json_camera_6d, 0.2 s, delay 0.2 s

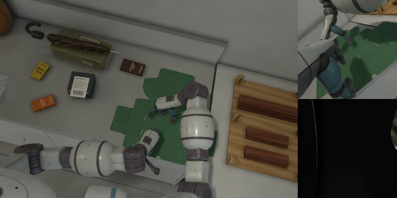R 62 94 1383, -14 63 76, -97 -25 3, 57, tips 22 5 154, 22 110 155, 9 55 93. L 2 215 1293, -6 34 94, -43 84 -33, 29, tips 24 -24 133, 24 -92 135, 9 -54 93. Base. Camera 1342, 9 -42 -90
{"right": {"position": [0.062, 0.094, 1.383], "rotation": [-0.206, 0.736, -0.645, -0.969, -0.247, 0.027], "gripper": 0.057, "thumb": [0.022, 0.005, 0.154], "index": [0.022, 0.110, 0.155], "middle": [0.009, 0.055, 0.093]}, "left": {"position": [0.002, 0.215, 1.293], "rotation": [0.902, 0.421, -0.098, -0.428, 0.841, -0.330], "gripper": 0.029, "thumb": [0.024, -0.024, 0.133], "index": [0.024, -0.092, 0.135], "middle": [0.009, -0.054, 0.093]}, "base": [0.000, 0.000, 0.000]}

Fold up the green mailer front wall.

{"right": {"position": [0.062, 0.093, 1.383], "rotation": [-0.206, 0.736, -0.645, -0.968, -0.248, 0.026], "gripper": 0.057, "thumb": [0.022, 0.005, 0.154], "index": [0.022, 0.110, 0.155], "middle": [0.008, 0.055, 0.093]}, "left": {"position": [0.015, 0.252, 1.343], "rotation": [0.887, 0.446, -0.116, -0.459, 0.830, -0.317], "gripper": 0.030, "thumb": [0.024, -0.023, 0.134], "index": [0.024, -0.092, 0.135], "middle": [0.009, -0.054, 0.093]}, "base": [0.000, 0.000, 0.000]}
